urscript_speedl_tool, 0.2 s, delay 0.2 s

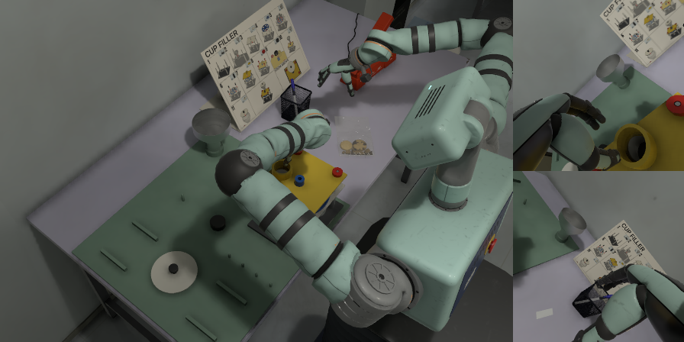R 222 992 1114, 1 100 -1, -88 1 47, 81, tips 13 -10 103, 18 89 104, 3 90 105. L 41 1005 856, 1 100 1, 86 0 -52, 39, tips 13 -13 104, 20 -65 106, 5 -65 105. Base. Camera 1993, -1 78 63, 100 1 0

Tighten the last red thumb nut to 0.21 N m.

speedl(in_tool([0.000, 0.000, 0.000, 0.00, 0.00, 0.00]), a=5) # right
rq_move(0) # right
set_thumb([0.000, 0.000, 0.000]) # right
set_index([0.000, 0.000, 0.000]) # right
set_middle([0.000, 0.000, 0.000]) # right
speedl(in_tool([-0.107, -0.034, 0.025, -0.01, 0.00, -0.68]), a=5) # left
rq_move(131) # left
set_thumb([0.000, 0.000, 0.000]) # left
set_index([0.000, 0.000, 0.000]) # left
set_middle([0.000, 0.000, 0.000]) # left
set_base([0.000, 0.000, 0.00])
